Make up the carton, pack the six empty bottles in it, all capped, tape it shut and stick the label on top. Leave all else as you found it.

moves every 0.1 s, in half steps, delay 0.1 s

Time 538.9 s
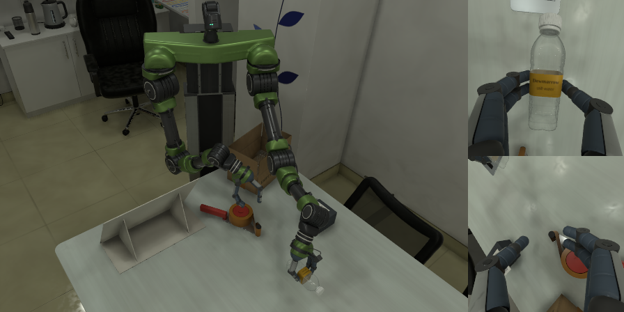C539 R524793543531585458407536503054t500464646i512535646m488535647e441801617 L571809467514597481420500440040t500528645i512471646m488471647e555762572

R498442502e500442500 L498440502e500438498
R498440502e500442500 L498440502e500438498
R498438502e500442500 L498438502e500438498
R498438502e502442498 L498438502e500438496
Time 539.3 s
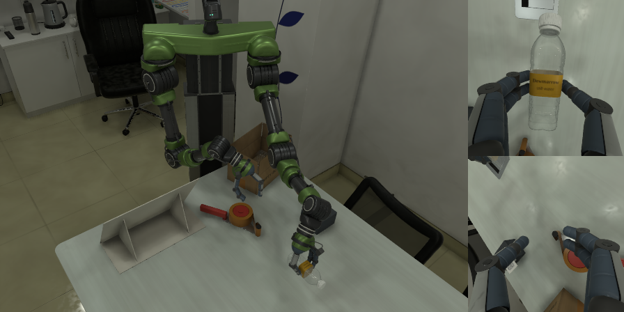C539 R525784543531585458407536503054t500464646i512535646m488535647e441792617 L571799467514597481420500440040t500528645i512471646m488471647e555753572

R498440502e500444498 L498440502e500440498
R498444502e500444500 L498442502e500440498
R498442502e500444500 L498440502e500440498
R498444502e500444500 L498442502e500440498
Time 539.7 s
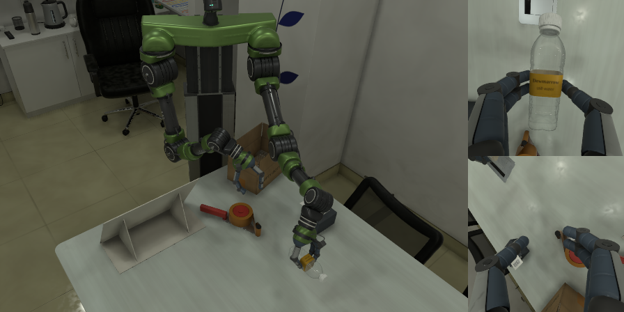C539 R525773543531585458407536503054t500464646i512535646m488535647e441783617 L571789467514597481420500440040t500528645i512471646m488471647e555744572

R498444502e500444500 L498444502e500440498
R498442502e500444498 L498442502e500440498
R498444502e500444500 L498442502e500440498
R498442500e500444498 L498440502e500440498
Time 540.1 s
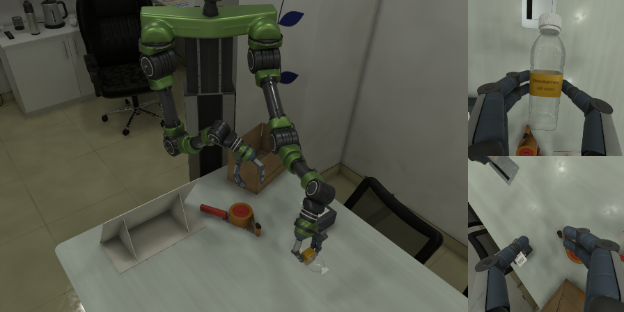C539 R525765543531585458407536503054t500464646i512535646m488535647e441774617 L571781467514597481420500440040t500528645i512471646m488471647e555735572

R498444500e500444500 L498444502e500440498
R498444502e500444500 L498442504e500440498
R498444502e500444500 L498442504e500440498
R498444502e500444500 L498442504e500440498
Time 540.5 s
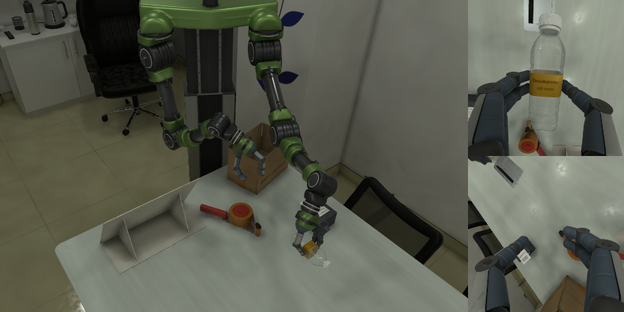C539 R525755542531585458407536503054t500464646i512535646m488535647e441765617 L571771467514597481420500440040t500528645i512471646m488471647e555726572

R498442502e500444500 L498442502e500438496
R498442502e500444498 L498442502e500438496
R498442502e500444500 L498442502e500438496
R498442502e500444500 L498440502e500438496
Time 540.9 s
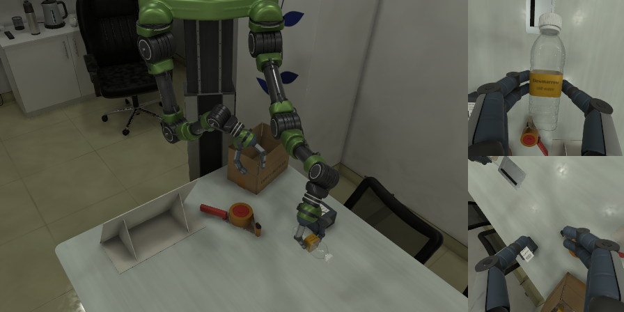C539 R525747542531585458407536503054t500464646i512535646m488535647e441756617 L571763467514597481420500440040t500528645i512471646m488471647e555717572

R498442502e500444500 L498440502t500492499i500508498m500508498e500438496
R498444502e500444500 L498442502e500440496
R498446502e498446500 L498446502e500440498
R498454502e496446504 L496454502e500442498
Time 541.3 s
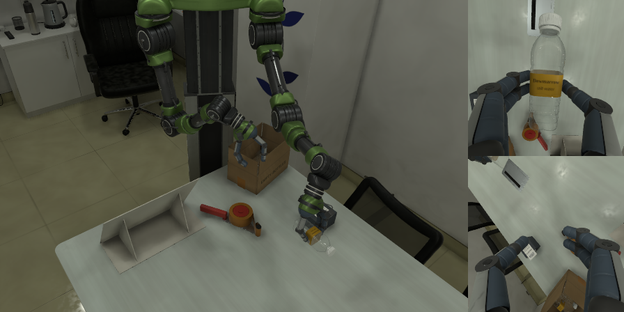C539 R525738542531585457407536503054t500464646i512535646m488535647e441747617 L571754467514597481420500440040t500529645i512471646m488472646e555707572

R498464502e494454505 L496462502e500450498
R496474502e496468502 L496474504e500464498
L498484504
hold
